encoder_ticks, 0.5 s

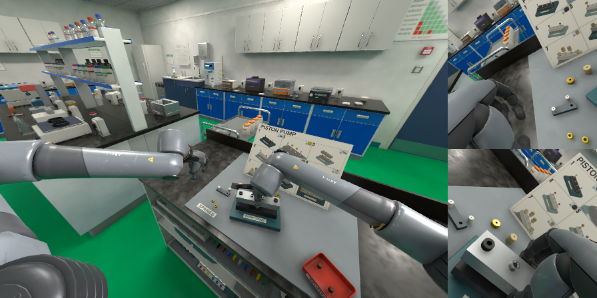R joints 74 31 -65 90 -135 80 -116, 561 74 99, 0 -5 -100, 99 15 -1, 35, tips 17 21 124, 26 72 125, 6 73 125, -15 72 121. L joints 100 109 -110 138 58 -52 70, 514 308 186, 1 -1 -100, -99 -12 -1, 11, tips 17 -27 108, 26 -65 109, 6 -44 75, -13 -41 67. Torso joints 606. Base. Camera 133 37 584, 78 34 -52, 40 -92 0
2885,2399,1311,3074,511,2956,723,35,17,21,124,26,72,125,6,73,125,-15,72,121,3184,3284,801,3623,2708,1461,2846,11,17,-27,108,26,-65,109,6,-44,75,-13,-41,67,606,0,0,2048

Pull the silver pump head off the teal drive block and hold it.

2895,2402,1318,3077,521,2966,722,20,25,74,97,23,40,113,6,54,118,-14,64,119,3184,3286,801,3625,2707,1461,2846,11,17,-27,108,26,-65,109,6,-44,75,-13,-41,67,606,0,0,2048
